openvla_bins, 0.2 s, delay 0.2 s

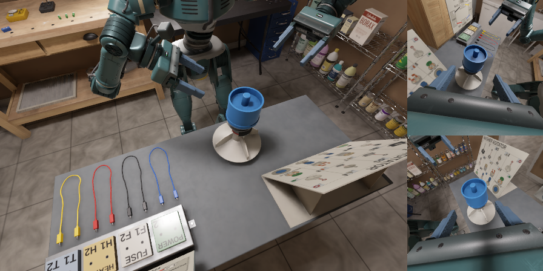R -12 -149 492, 82 30 48, 1 84 -55, 88. L 253 -240 530, -65 73 20, -60 -66 46, 87. Base. Camera 676, -3 -55 -83

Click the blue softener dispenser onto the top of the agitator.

127 128 128 128 129 128 204 128 128 128 128 128 128 201 128 128 128
